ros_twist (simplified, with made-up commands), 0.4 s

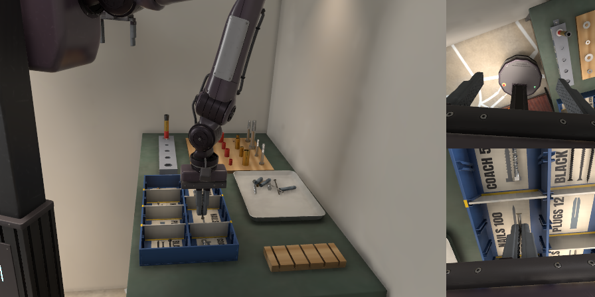R 50 -437 56, 0 0 -100, -40 92 0, 3. L 510 36 397, 0 0 -100, 0 -100 0, 110. Base. Camera -765 -666 571, 90 20 -37, 24 -97 6

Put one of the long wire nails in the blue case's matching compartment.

right_twist: {linear: {x: 0.000, y: 0.001, z: -0.083}, angular: {x: 0.00, y: 0.00, z: 0.00}}
right_gripper: {position: 0.000}
left_twist: {linear: {x: 0.001, y: -0.001, z: -0.001}, angular: {x: 0.00, y: 0.00, z: 0.00}}
left_gripper: {position: 0.110}
cmd_vel: {linear: {x: 0.000, y: 0.000}, angular: {z: 0.000}}
